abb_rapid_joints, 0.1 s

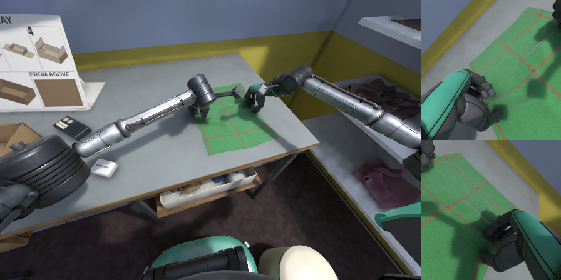R joints 59 62 -54 94 62 -51 16, 606 -302 795, 3 2 -100, 97 24 3, 31, tips 15 26 123, 21 70 125, 4 74 124, -12 71 122, -28 73 109. L joints 75 6 -75 78 26 -79 67, 591 -92 794, 2 -1 -100, -100 4 -2, 27, tips 16 -29 123, 21 -68 124, 4 -74 124, -13 -71 122, -27 -73 109. Torso joints 182. Base. Head -12 42. Camera 167 -17 1220, 58 -15 -80, -20 -98 4
T_ROB_R: MoveAbsJ [59.3,61.7,-53.6,94.1,62.3,-51.1,15.6], vmax, fine, tool0;
T_ROB_R: g_MoveTo 31.1;
T_ROB_R: Set_thumb [15.3,26.2,123.1];
T_ROB_R: Set_index [21.1,70.4,124.6];
T_ROB_R: Set_middle [4.0,74.1,124.5];
T_ROB_R: Set_ring [-12.4,71.0,121.6];
T_ROB_R: Set_little [-27.7,73.0,109.2];
T_ROB_L: MoveAbsJ [74.7,5.5,-74.7,78.0,26.2,-79.2,67.1], vmax, fine, tool0;
T_ROB_L: g_MoveTo 27.1;
T_ROB_L: Set_thumb [15.7,-29.0,122.6];
T_ROB_L: Set_index [21.1,-68.3,124.2];
T_ROB_L: Set_middle [3.7,-73.8,124.2];
T_ROB_L: Set_ring [-12.5,-70.6,121.7];
T_ROB_L: Set_little [-27.5,-72.6,109.4];
Set_torso [181.7];
Set_base [0.0,0.0,0.0];
Set_head [-12.0,42.0];

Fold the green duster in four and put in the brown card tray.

T_ROB_R: MoveAbsJ [59.1,61.7,-53.6,94.1,62.1,-50.8,15.7], vmax, fine, tool0;
T_ROB_R: g_MoveTo 16.2;
T_ROB_R: Set_thumb [15.9,36.2,121.1];
T_ROB_R: Set_index [21.1,64.8,124.0];
T_ROB_R: Set_middle [4.0,70.1,124.4];
T_ROB_R: Set_ring [-12.4,68.1,121.6];
T_ROB_R: Set_little [-27.7,70.1,109.2];
T_ROB_L: MoveAbsJ [74.7,5.6,-74.8,78.0,26.1,-79.1,67.2], vmax, fine, tool0;
T_ROB_L: g_MoveTo 38.9;
T_ROB_L: Set_thumb [15.3,-19.6,124.4];
T_ROB_L: Set_index [21.1,-73.4,124.9];
T_ROB_L: Set_middle [3.7,-73.2,125.1];
T_ROB_L: Set_ring [-12.6,-73.4,121.7];
T_ROB_L: Set_little [-27.5,-76.4,109.4];
